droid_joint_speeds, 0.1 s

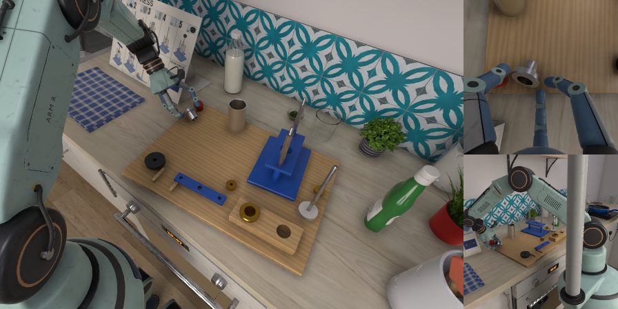R joints -34 46 80 -33 72 -109, 489 194 46, 2 -55 -83, -94 28 -21, 47, tips 0 -63 147, 14 7 147, -14 8 146. Torso joints 300. Base. Camera 72 -299 590, 54 36 -77, 60 -80 5

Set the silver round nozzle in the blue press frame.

[0.02, -0.01, 0.02, -0.01, -0.02, -0.01, 0.67, 0.000, 0.000, 0.000, 0.000, 0.000, 0.000, 0.000, 0.000, 0.000, 0.000, 0.000, 0.000, 0.00]
